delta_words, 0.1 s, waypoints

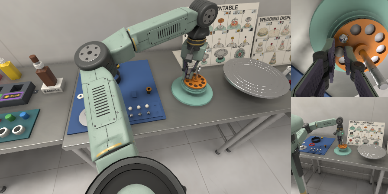R 193 400 467, 6 100 -3, 89 -6 -45, 14. Base. Head -10 50. Camera 485, 0 77 64, 100 0 0

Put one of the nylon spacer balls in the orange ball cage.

R near 1 tipaway 0 close 4 B500500500 E500499
